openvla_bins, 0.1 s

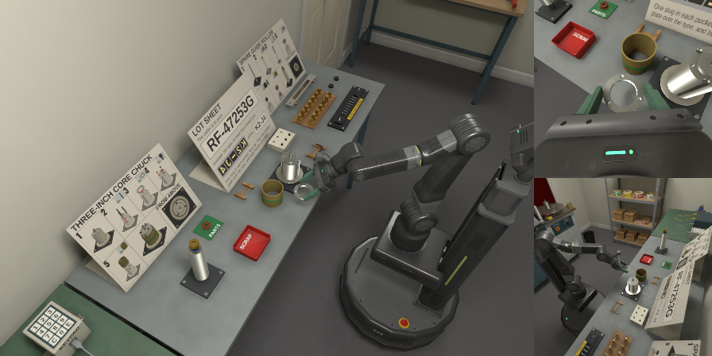R 140 41 1532, -70 53 49, -13 -76 64, 74. Base. Camera 1293, 0 -65 -76

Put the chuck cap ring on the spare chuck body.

128 128 128 128 128 128 148 128 124 128
